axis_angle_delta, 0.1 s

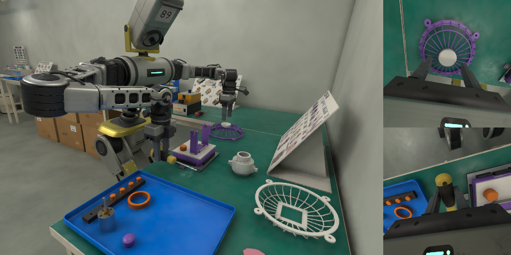R 297 -206 56, -1 1 -100, 2 100 1, 33. L 357 265 98, 0 0 -100, -1 -100 0, 70. Base. Camera 690 -695 375, -47 82 -33, 86 50 3

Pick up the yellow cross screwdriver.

right position: -0.2 0.0 -2.4; rotation: -0.10 -0.43 0.89 1.1; gripper: 0.0
left position: 0.0 0.0 0.0
base: 0.0 0.0 0.0
